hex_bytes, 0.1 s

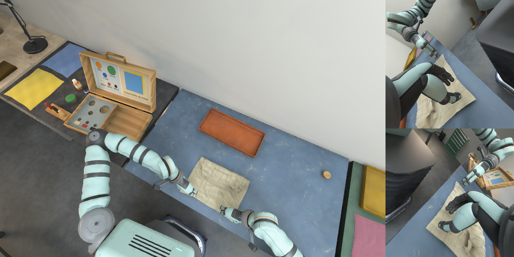R 144 860 30, 0 100 1, -87 0 50, 29, tips 13 18 104, 18 60 105, 4 60 106. L -37 857 131, 0 100 1, -87 0 49, 29, tips 13 -19 104, 18 -60 105, 3 -60 105. Base. Camera 910, -1 89 46, 100 1 0

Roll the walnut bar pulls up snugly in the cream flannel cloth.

804802802800800800A1D800800800800800800800800800800800800800800800A50800800800800800800800800800800800800
